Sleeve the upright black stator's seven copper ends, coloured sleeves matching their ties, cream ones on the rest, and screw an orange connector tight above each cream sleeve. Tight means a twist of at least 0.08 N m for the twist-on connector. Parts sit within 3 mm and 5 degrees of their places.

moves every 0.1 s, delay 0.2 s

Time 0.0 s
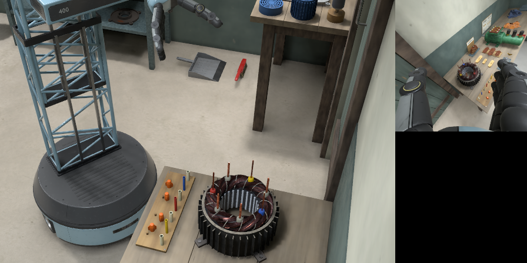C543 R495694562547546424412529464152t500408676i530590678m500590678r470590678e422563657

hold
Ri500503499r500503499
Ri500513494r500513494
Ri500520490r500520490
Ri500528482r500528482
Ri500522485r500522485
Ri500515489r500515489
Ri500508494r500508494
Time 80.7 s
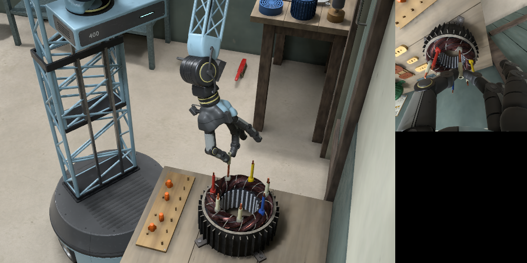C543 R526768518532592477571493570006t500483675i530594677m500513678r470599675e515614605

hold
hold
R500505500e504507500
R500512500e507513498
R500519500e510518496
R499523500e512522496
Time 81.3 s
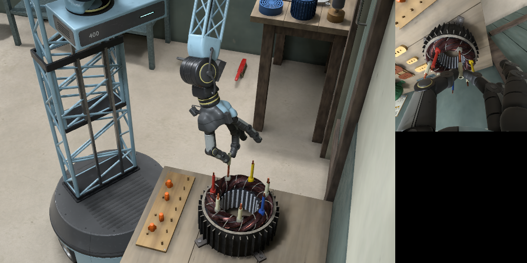C543 R526770518532592477571493570006t500483675i530594677m500513678r470599675e516617605

R499522500e511522495
R500520500e509519496
R500514500e506513497
R499509500t500505498m500492497e504509498
R499505500t500502499m500497499e502505499
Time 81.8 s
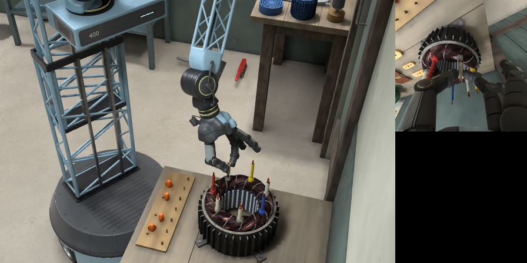C543 R526781518532592477571493570006t500483675i530594677m500513678r470599675e521626603

R500503500t500499500m500501500e501504499
Re501502500
R500500500t500499500m500501500
Rt500499500
Rt500497500m500503500
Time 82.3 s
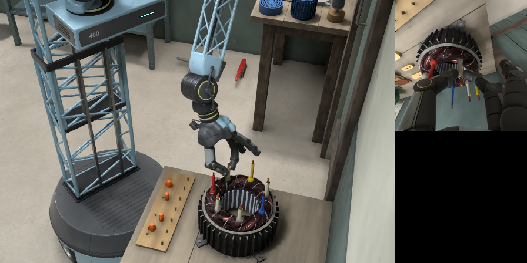C543 R526783518532592477571493570009t500482676i530594677m500515678r470599675e522628603

Rt500494500i500510495m500506500r500508495
Ri500517491r500514491
Rt500497500i500521487r500519487
Ri500519487r500515489
Ri500513490r500512490
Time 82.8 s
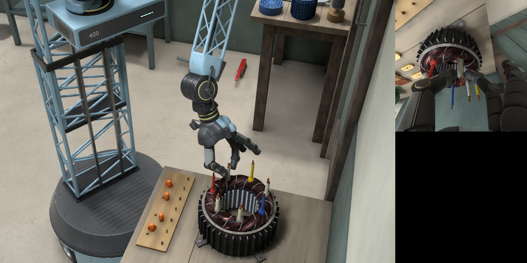C543 R526783518532592476571493570020t500477676i530606671m500520678r470608670e522628603

Ri500509492r500508494
Ri500505495r500505496
Ri500504497r500503498
R500499500
R500494500
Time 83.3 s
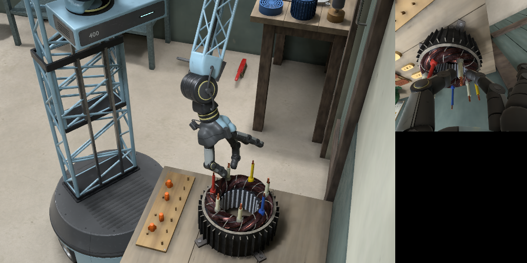C543 R526783518532592476571493570021t500477676i530623658m500521678r470624658e522628603

R500487500
R499478500
R498471500501500500500t500499500m500501500e486473505
R494464499502500503500t500496500m500505500e481466505
R489461499504500506500t500492500m500508500e481467509
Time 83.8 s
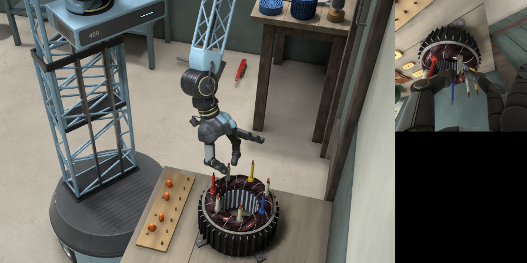C543 R526776518532592476571493570021t500477676i530625657m500521678r470625657e518620604

R479464498505500509500t500490500m500511500e484473508
R468472497506499511500t500488500m500512500e488482504
R464482496507499511500t500488500m500512500e493491499
R463490496506500510500t500490500m500509500e499500497
R469496497505500508500t500493500
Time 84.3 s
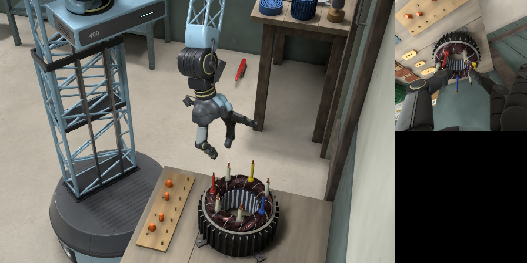C543 R513758517519597485571497571048t500464676i530625657m500535678r470625657e510608607

R476499499504500506500
R485500499502501504500
R494500500501500502500
hold
hold
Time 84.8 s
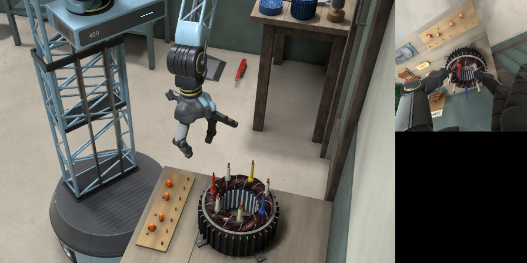C543 R503757516511599490571499570059t500458676i530625657m500540678r470625657e511609605

hold
Rt500495502i500497502m500505501r500497502
Rt500484504i500489508m500519503r500489508
Rt500467504i500481514m500530503r500478515
Rt500458500i500475515m500542499r500472517
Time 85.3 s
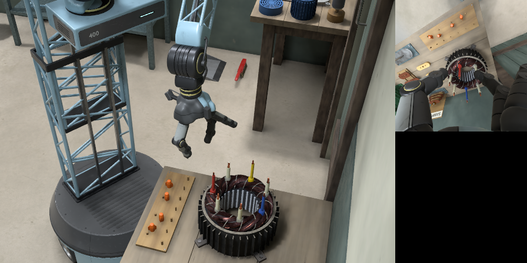C543 R503757516510599491571499571063t500456677i530622659m500542679r470623659e511609605

Rt500464497i500484509m500530498r500476514
Ri500493503
Rt500489496i500501498m500510497r500493503
Rt500494498i500504497m500506498
Rt500497499i500500498m500502499r500498500
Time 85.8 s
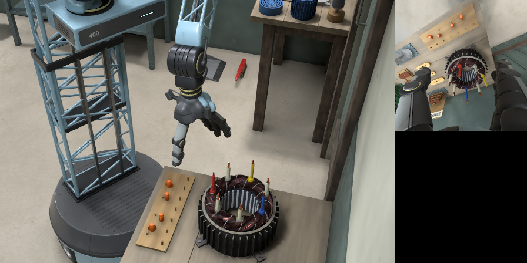C543 R503757516510599491571499571150t500412678i530590680m500585680r470592678e511609605

R497505502t500502499i500497497m500496500r500496500
R493512506501500501500t500507500i500493498m500492500r500493500
R488520510502499502500t500510500i500492498m500490500r500490500
R485526513502499502500t500510500i500492499m500490500r500490500
R481534517502499502500t500509499i500491499m500490499r500489499
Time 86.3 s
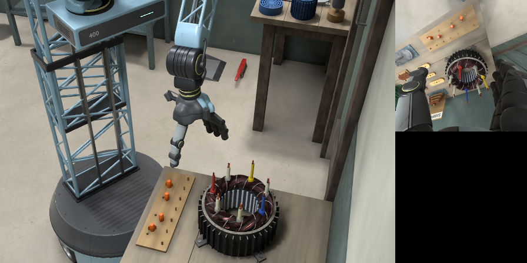C543 R501760518509599492571499571147t500413677i530583679m500583679r470585678e512611604

R477540521502498503500t500508499i500490499m500490499r500489499
R476544522503498503500t500507499i500490499m500490499r500489499e511526485
R477545521503498503500t500506500i500489500m500489500r500490500e513531484
R478545520503498503500t500507500i500489500m500489500r500489500e513533484
R479544519503498503500t500508500i500488501m500488501r500489501e512535484
